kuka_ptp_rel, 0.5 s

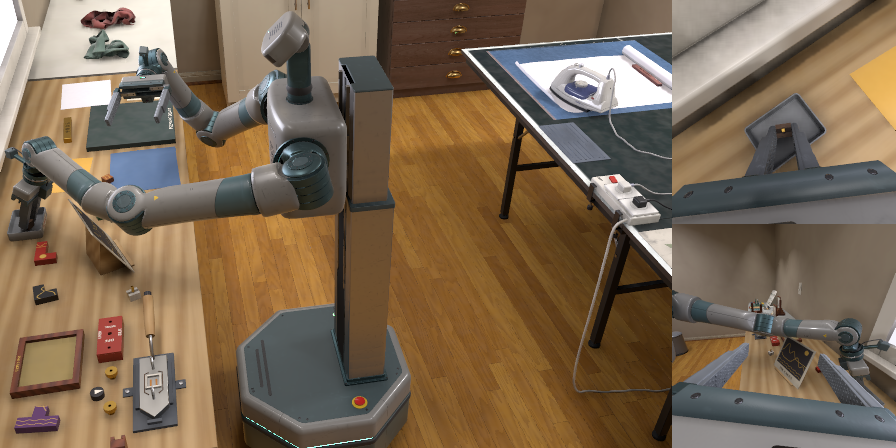R joints 33 42 8 127 -69 79 -12, 489 -198 1082, 23 95 -22, 96 -26 -11, 128. L joints 76 -7 -63 49 -129 80 24, 812 -130 828, 35 -18 -92, -44 -90 0, 27. Torso joints 591. Base. Camera 281 1664 2016, -15 -80 -58, -98 18 1

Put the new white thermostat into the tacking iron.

L: PTP_REL {A1 0.35, A2 -0.24, A3 -0.22, A4 -0.17, A5 -0.15, A6 0.36, A7 0.08}
L: GRIP(38.1)
